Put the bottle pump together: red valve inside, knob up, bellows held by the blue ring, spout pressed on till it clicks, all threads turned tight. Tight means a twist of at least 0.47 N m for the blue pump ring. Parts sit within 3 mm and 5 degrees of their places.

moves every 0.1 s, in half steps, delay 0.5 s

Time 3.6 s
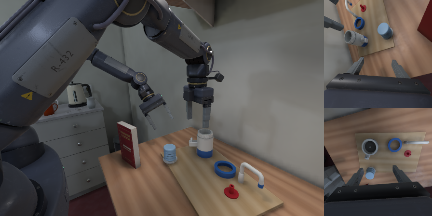C516 R531552374500600500539500408086e483469313 L500567404547580463412547492082e406474418

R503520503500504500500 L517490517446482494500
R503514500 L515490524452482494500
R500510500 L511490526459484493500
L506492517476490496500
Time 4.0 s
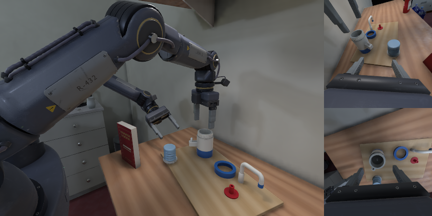C516 R539558383500600500533500406086e488482325 L507573399555551434417524450082e409499432

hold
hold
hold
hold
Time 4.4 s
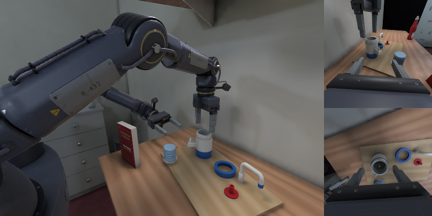C516 R540562385500600500531500405086e489487327 L511572404566522428426503433082e405517439

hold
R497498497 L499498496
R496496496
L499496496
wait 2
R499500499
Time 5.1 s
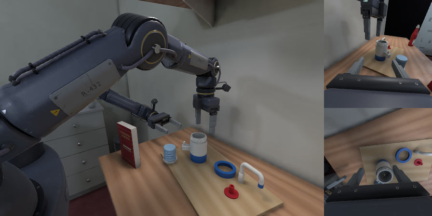C516 R540563385500600500531500405086e489487327 L511571405568516428428500431082e404522440

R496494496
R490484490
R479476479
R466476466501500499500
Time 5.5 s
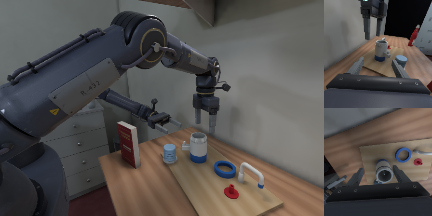C516 R540562384500600500531500405086e489486327 L511571405568516428428500431082e404521440

R465490464
R472508472
R483518483
R492518491
R497510497
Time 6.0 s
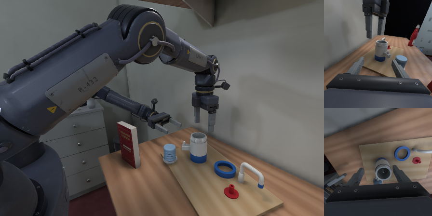C516 R538560382500600500531500405086e488482324 L511571405568516428427500431082e404521440

R499506499
hold
hold
hold
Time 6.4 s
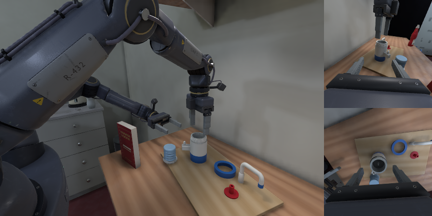C516 R532561377500600500531500405086e486475319 L511571405568516428427500431082e404521440

R499516499
R499532499
R500542497
R500542497
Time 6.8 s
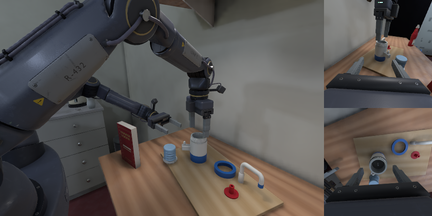C516 R532562377500600500531500405086e486475319 L511571405568516428427500431082e404521440

R499534499
R499522499
R499508499
hold
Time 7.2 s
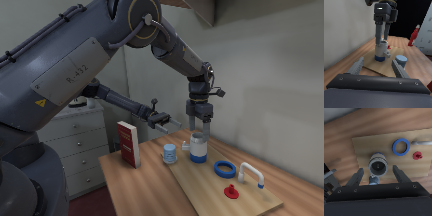C516 R532567377500600500531500405086e487477320 L511571405568516428428500431082e404521440

hold
R499498499500500500474
hold
hold
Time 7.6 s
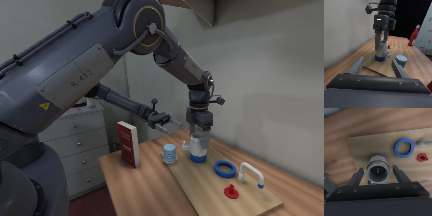C516 R532574376500600500531500405086e488480321 L511571405568516428428500431082e404521440

hold
hold
hold
hold
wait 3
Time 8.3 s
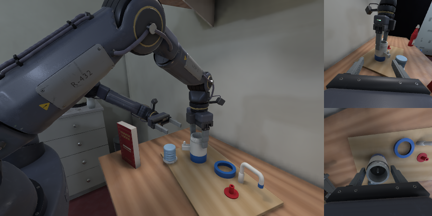C516 R532574376500600500531500405066e488480321 L511571405568516428427500431082e404521440

R499496499
R499492499500504500500
R499492499500524500500
R499494499500546500500
R499496499500558500500
R499498499500556500500e497502508
R499500501500536500500
R499502499500512500514
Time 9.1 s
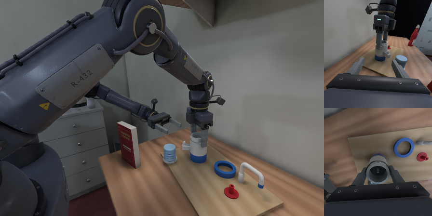C516 R532573376500600500528500404064e488480321 L511571405568516428427500431082e404521440

R499502499
hold
hold
hold
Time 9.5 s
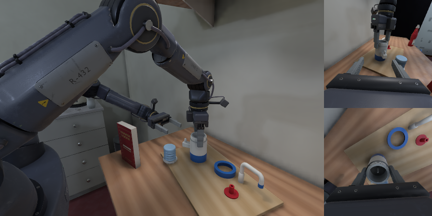C516 R532573377500600500490500401064e487479323 L511571405568516428427500431082e404521440

hold
hold
hold
R499474499
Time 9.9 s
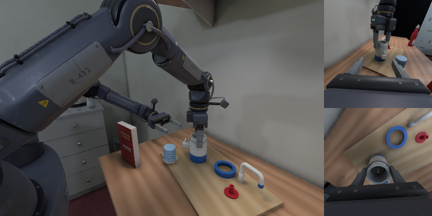C516 R532574377500600500488500401078e487479323 L511571405568516428427500431082e404521440

R500446497500496500500
R500418492501494499500
R504410479500492500460
R516432448500492500460
R527466417500492500460
R532502398500492500500
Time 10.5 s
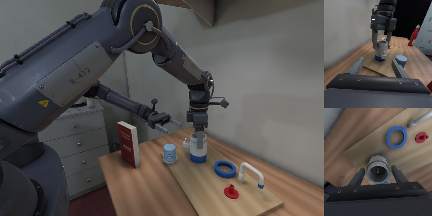C516 R532572377500600500488500401078e486479323 L511571405568516428427500431082e404521440

R530526400500492500500
R530544403500492500472
R532554404499492499500
R527564411499492499500
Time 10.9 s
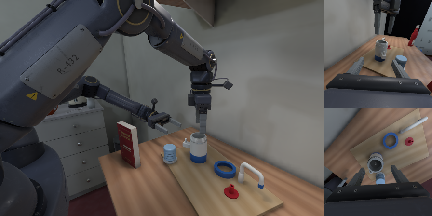C516 R535555369500600500494500400078e484470313 L511571405568516428427500431082e404521440

R523570424500494500500
R516572445500496500500
R509566466500496500500
R503544483
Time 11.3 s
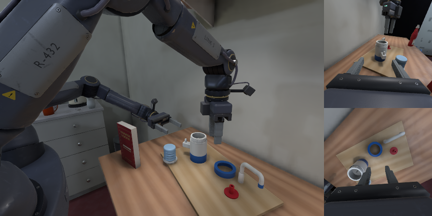C516 R541560351500600500499500400038e486468304 L511571405568516428427500431082e404521440

R500524494
R497508500
R497502500
hold
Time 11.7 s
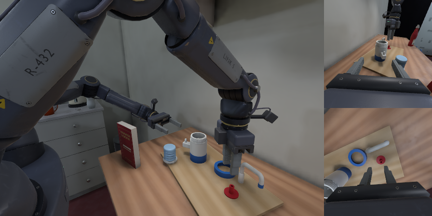C516 R546575335500600500504500400035e491473299 L511571405568516428428500431082e404521440

R500498500
hold
hold
hold
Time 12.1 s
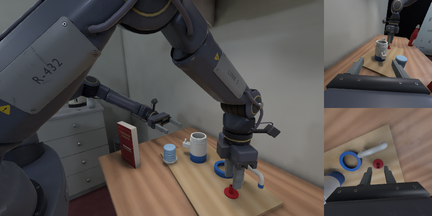C516 R547582333500600500505500400035e494476299 L511571405568516428428500431082e404521440

hold
R497516500
R497532500
R499534499
R499522499
R499512499
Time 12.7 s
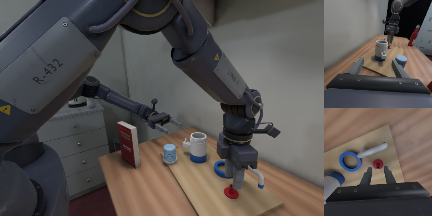C516 R547582333500600500505500400035e494476299 L511571405568516428427500431082e404521440

hold
hold
R499498499500500500474
hold
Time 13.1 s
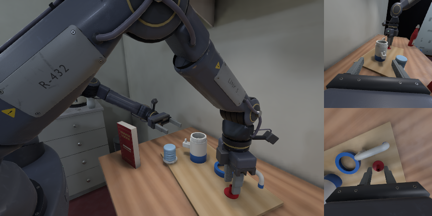C516 R547587333500600500505500400035e495478300 L511571405568516428428500431082e404521440

hold
hold
hold
hold
hold
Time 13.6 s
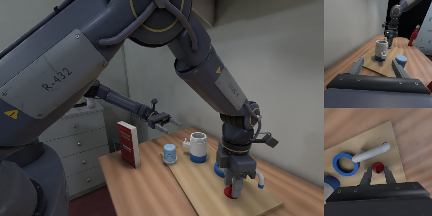C516 R547589333500600500505500400035e496479300 L511571405568516428427500431082e404521440

hold
hold
hold
R497470503
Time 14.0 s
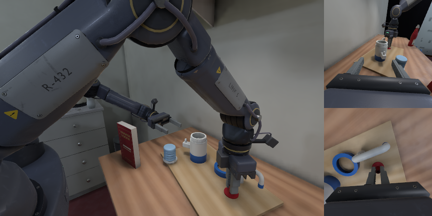C516 R547589333500600500505500400012e496479300 L511571405568516428427500431082e404521440

R494440508e483476489
R490416527
R481410547
R475414566
R471428579
R468442587
R467452595
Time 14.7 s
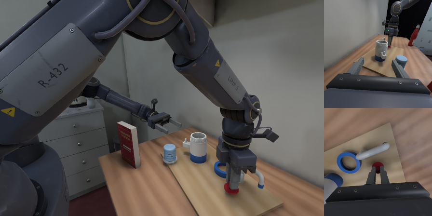C516 R546583334500600500505500400012e494476299 L511571405568516428427500431082e404521440

R465462599
R464472600
R467494586
R477514562
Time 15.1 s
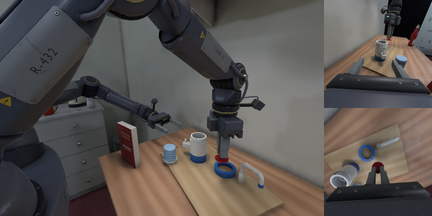C516 R542566347500600500505500400012e488470303 L511571405568516428427500431082e404521440

R488518534
R496514513
R499508499
hold
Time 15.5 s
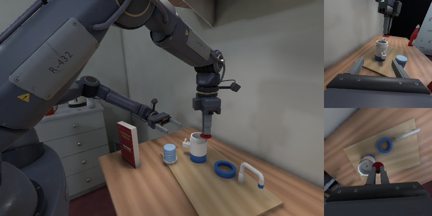C516 R535557368500600500505500400012e485471314 L511571405568516428427500431082e404521440

hold
hold
R500512497
R500526497
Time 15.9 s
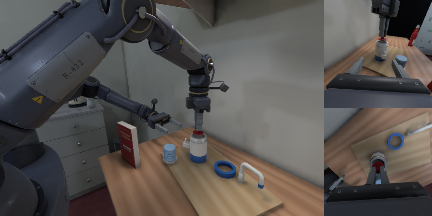C516 R532560377500600500505500400012e484475320 L511571405568516428427500431082e404521440

R500536497
R499534499
R499528499
R499522499500500500510
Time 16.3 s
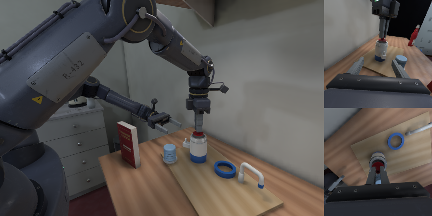C516 R532561377500600500505500400012e484475320 L511571405568516428427500431082e404521440

R499512499500500500505
hold
hold
hold
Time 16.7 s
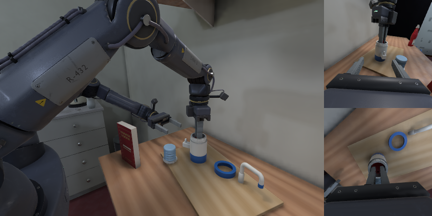C516 R532568376500600500505500400012e486477321 L511571405568516428428500431082e404521440

hold
hold
hold
R499478499
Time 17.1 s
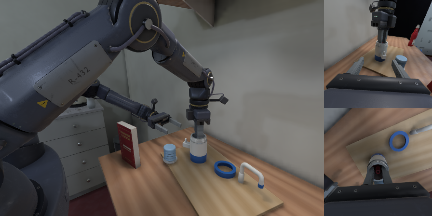C516 R532571376500600500505500400021e487479322 L511571405568516428427500431082e404521440

R499456499
R493430499501496499500
R483420497500490500540
R459436495500484500540
R435464497500480500540
R419502495500476500540
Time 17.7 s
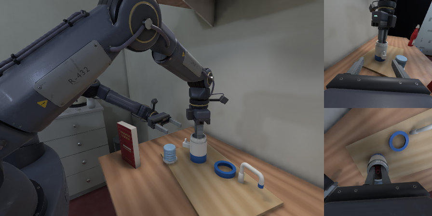C516 R533568376500600500505500400017e486477321 L511571405568516428427500431082e404521440

R414528495500474500534
R418552494500474500500
R428560495500476500500e500500503
R448562495499482501500
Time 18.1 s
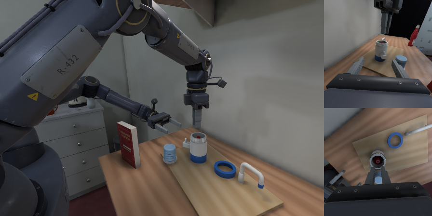C516 R528555376500600500512500401019e482471318 L511571405568516428427500431082e404521440

R469554497500488500500
R486538497500494500500
R494520497
R500508497
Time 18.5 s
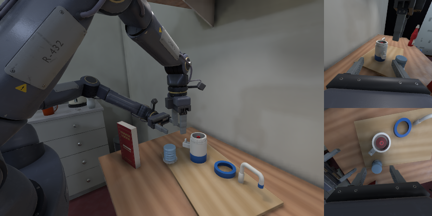C516 R512560376501600501529500404068e477464315 L511571405568516428427500431082e404521440

R500504497
hold
hold
hold
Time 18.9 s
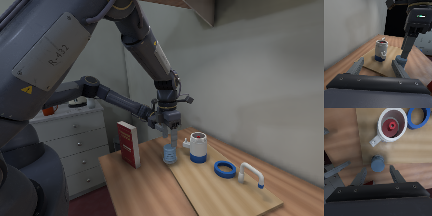C516 R504571375500600500539500408068e478466317 L511571405568516428427500431082e404521440

R499520499
R499540499
R499542499
R497530500
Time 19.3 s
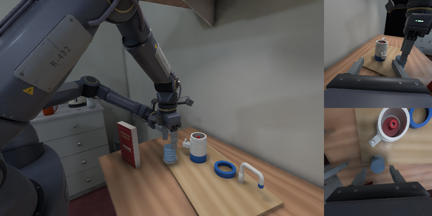C516 R504573375500600500539500408068e478467317 L511571405568516428427500431082e404521440

R497516500
R499504499
hold
R499498499500500500474
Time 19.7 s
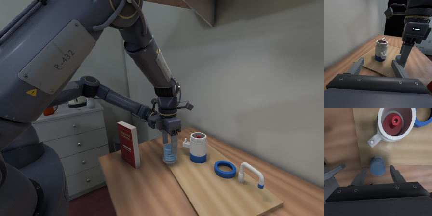C516 R504579375500600500539500408068e480470320 L511571405568516428428500431082e404521440

R499498499
hold
hold
hold
hold
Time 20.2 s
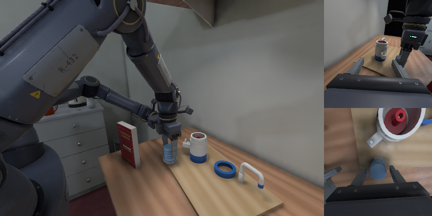C516 R504582375500600500539500408068e480471321 L511571405568516428427500431082e404521440

hold
hold
R501470499
R503438500
R511410500
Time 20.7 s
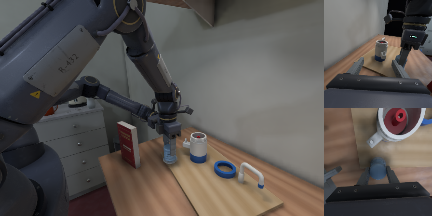C516 R504581375500600500539500408046e480471321 L511571405568516428427500431082e404521440

R524396499
R544398499
R564406502
R583430502
R595454502
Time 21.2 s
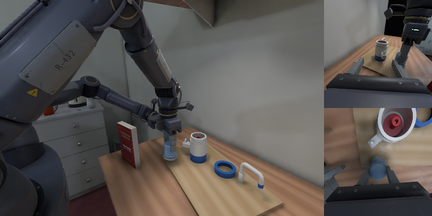C516 R504576375500600500539500408045e479468319 L511571405568516428427500431082e404521440

R586490502
R565518503
R537524500
R513516499
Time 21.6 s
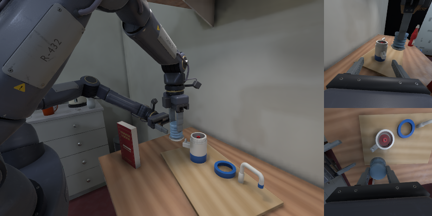C516 R513555376500600500539500408045e477464313 L511571405568516428427500431082e404521440

R500508497
hold
hold
hold
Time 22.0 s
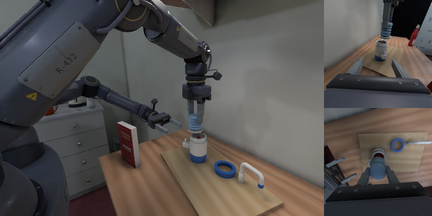C516 R530551376500600500539500408045e483472317 L511571405568516428428500431082e404521440

R497508500
R497516500
R499520499
R499514499500500500513
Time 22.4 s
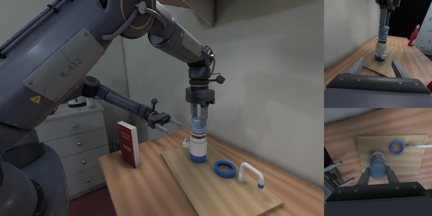C516 R532554376500600500539500408045e485473317 L511571405568516428428500431082e404521440

R499508499
hold
hold
hold
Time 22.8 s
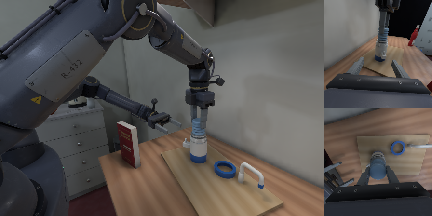C516 R532556376500600500539500408045e485474318 L511571405568516428427500431082e404521440

hold
hold
hold
R499472499500480500500
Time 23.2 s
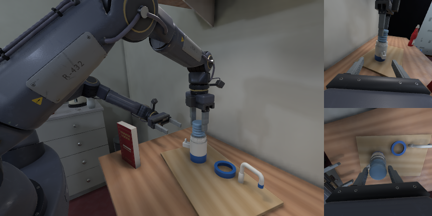C516 R532558376500600500539500408058e485474318 L511571405568516428427500431082e404521440

R501446496500462500534
R510422485503450500500
R524416470501446501500 L497502494500498500500
R546444449500440500500 L492516474500492500500
R558492437500436500500 L489534452500486500500
R556540437500434500500 L499542434500480500500
R546574447500434500500 L515538427500478500500
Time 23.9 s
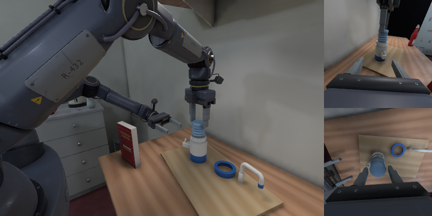C516 R532553376500600500550500414058e485473317 L511571405568516428427500431082e404521440

R534596461500434500500 L524524442500480500500
R527604470499436499500 L527510465500482500500
R516608479499440499500 L517500486
R509604486501446499500e534552492 L506498494
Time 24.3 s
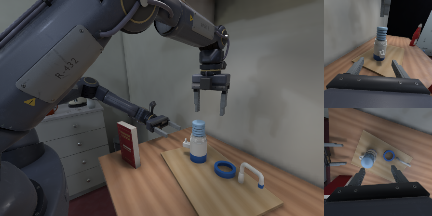C516 R541542367500600501582501443084e488473310 L510575400572516432431500427082e401524441

R503594492501456499500e531552495
R501576496500468500500e524546502
R499548499500482500500e514530506 L497498500
R499522501
